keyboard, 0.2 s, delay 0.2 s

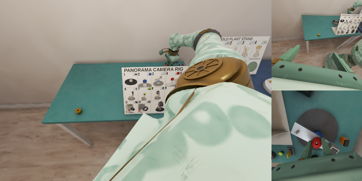R 257 523 664, 0 100 0, -28 0 96, 31. L -542 209 -70, 23 65 72, 94 2 -33, 110. Base. Head -54 50. Camera 634, 0 77 64, 100 0 0

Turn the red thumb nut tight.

R> e22 x31
